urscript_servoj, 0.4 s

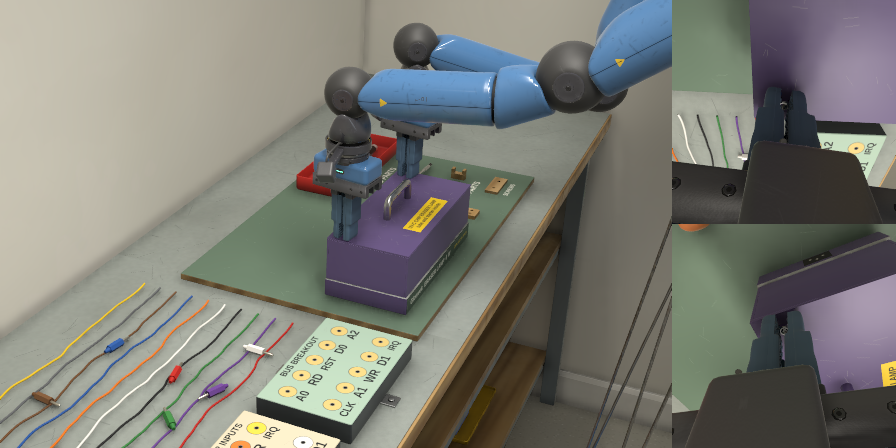R joints 4 11 96 0 -107 125, 501 -248 130, 0 0 -100, -77 64 0, 8. L joints -23 46 39 0 -85 -104, 633 -17 131, 0 0 -100, -80 61 0, 7. Torso joints 819. Base. Camera 787 1435 873, -9 -89 -45, -100 8 2
servoj([0.0758, 0.1971, 1.6739, -0.0007, -1.8690, 2.1846]) # right
rq_move(234) # right
servoj([-0.3988, 0.8021, 0.6852, -0.0024, -1.4871, -1.8226]) # left
rq_move(236) # left
set_torso([0.819])
set_base([0.000, 0.000, 0.0000])

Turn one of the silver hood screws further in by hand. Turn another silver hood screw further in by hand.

servoj([0.0763, 0.1980, 1.6724, 0.0038, -1.8730, 2.9013]) # right
rq_move(255) # right
servoj([-0.3987, 0.8009, 0.6869, -0.0024, -1.4866, -2.7084]) # left
rq_move(255) # left
set_base([0.000, 0.000, 0.0001])
